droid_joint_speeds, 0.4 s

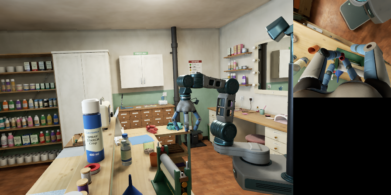R joints 2 -40 -16 103 -1 92 -62, 418 152 287, 0 0 -100, -21 98 0, 13, tips 0 -18 158, 47 0 157, 0 14 157, -47 0 158. Torso joints 586. Base. Camera 264 1084 564, 38 -92 -10, -92 -38 -6

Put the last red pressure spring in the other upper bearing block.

[-0.32, 0.09, 0.54, -0.51, -0.04, -0.04, 0.07, 1.00, 0.000, 0.000, 0.000, 0.000, 0.000, 0.000, 0.000, 0.000, 0.000, 0.000, 0.000, 0.000, 0.000, 0.000, 0.000, 0.000]
